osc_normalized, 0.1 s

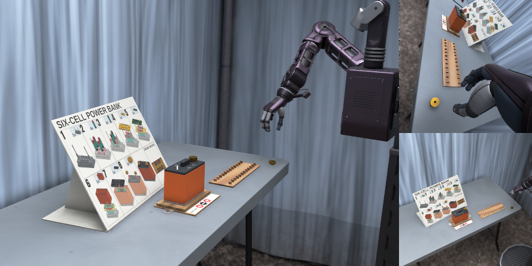R 367 49 136, 0 0 -100, 49 87 0, 35, tips 12 16 105, 20 64 105, 5 64 106, -8 34 55, -18 33 50. Base. Camera -324 1573 505, 54 -81 -23, -83 -56 3

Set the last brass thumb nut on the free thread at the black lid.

[0.000, 0.000, 0.000, 0.000, 0.000, 0.000, 0.11, 0.000, 0.000, 0.000, 0.000, 0.000, 0.000, 0.000, 0.000, 0.000, 0.000, 0.000, 0.000, 0.000, 0.000, 0.000, 0.000, 0.000, 0.000]
